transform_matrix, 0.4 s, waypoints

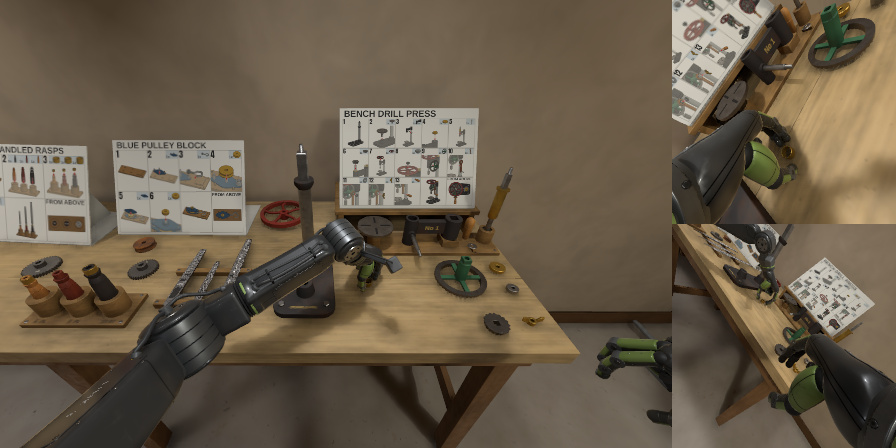R 270 -420 117, 22 12 -97, 84 48 25, 48, tips 15 16 124, 24 78 125, 6 79 125, -10 41 65, -21 39 60. L 578 -92 14, 0 0 -100, -82 57 0, 35, tips 15 -22 124, 24 -72 125, 6 -72 125, -10 -40 66, -21 -39 59. Base. Camera 109 -4 517, 82 -1 -57, -2 -100 0
right matrix: -0.499 0.839 0.216 0.270 0.867 0.483 0.125 -0.420 0.000 0.250 -0.968 0.117; gripper: 0.048; thumb: 0.015 0.016 0.124; index: 0.024 0.078 0.125; middle: 0.006 0.079 0.125; ring: -0.010 0.041 0.065; little: -0.021 0.039 0.060
left matrix: -0.566 -0.825 0.001 0.578 -0.825 0.566 0.003 -0.092 -0.003 0.000 -1.000 0.014; gripper: 0.035; thumb: 0.015 -0.022 0.124; index: 0.024 -0.072 0.125; middle: 0.006 -0.072 0.125; ring: -0.010 -0.040 0.066; little: -0.021 -0.039 0.059
base: 0.000 0.000 0.000

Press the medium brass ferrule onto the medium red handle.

right matrix: -0.498 0.839 0.217 0.270 0.867 0.483 0.123 -0.420 -0.001 0.249 -0.969 0.116; little: -0.021 0.039 0.059
left matrix: -0.566 -0.825 0.002 0.579 -0.825 0.566 0.002 -0.093 -0.003 0.000 -1.000 0.015; gripper: 0.033; thumb: 0.015 -0.024 0.124; index: 0.024 -0.070 0.125; middle: 0.006 -0.069 0.125; ring: -0.010 -0.040 0.067
